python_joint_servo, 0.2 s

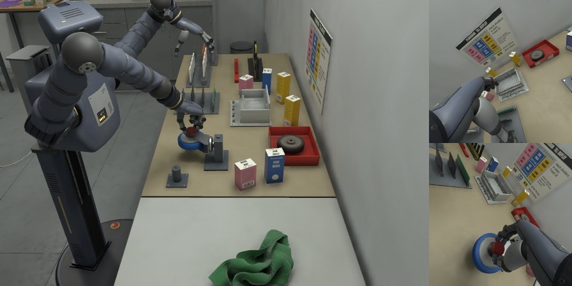R joints 143 13 -132 122 86 -23 66, 427 30 117, 0 -1 -100, 71 71 0, 26, tips 14 26 124, 24 67 125, 6 67 125, -10 43 56, -22 42 50. L joints 146 63 -98 125 98 -105 79, 387 271 304, 0 -1 -100, -93 -37 0, 96, tips 15 19 119, 21 -113 120, 4 -113 122, -13 -113 118, -28 -110 98. Torso joints 630. Base. Camera 776 -1053 801, -20 81 -55, 98 22 -3
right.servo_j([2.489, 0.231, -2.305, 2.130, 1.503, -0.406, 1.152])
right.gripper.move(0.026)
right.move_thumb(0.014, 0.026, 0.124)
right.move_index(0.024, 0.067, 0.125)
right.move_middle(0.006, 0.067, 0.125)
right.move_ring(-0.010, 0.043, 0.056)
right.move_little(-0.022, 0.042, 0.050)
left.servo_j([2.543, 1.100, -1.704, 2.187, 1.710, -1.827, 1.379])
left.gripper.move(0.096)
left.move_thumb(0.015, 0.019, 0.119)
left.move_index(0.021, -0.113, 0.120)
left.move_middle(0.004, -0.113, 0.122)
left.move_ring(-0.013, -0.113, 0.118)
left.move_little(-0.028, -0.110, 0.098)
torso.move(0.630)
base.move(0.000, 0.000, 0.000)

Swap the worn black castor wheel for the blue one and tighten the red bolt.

right.servo_j([2.446, 0.215, -2.202, 2.148, 1.390, -0.662, 1.527])
right.gripper.move(0.011)
right.move_thumb(0.017, 0.043, 0.119)
right.move_index(0.022, 0.059, 0.123)
right.move_middle(0.006, 0.059, 0.122)
right.move_little(-0.021, 0.042, 0.050)
left.servo_j([2.543, 1.102, -1.704, 2.188, 1.709, -1.826, 1.378])
left.move_thumb(0.015, 0.019, 0.120)
left.move_middle(0.004, -0.112, 0.121)
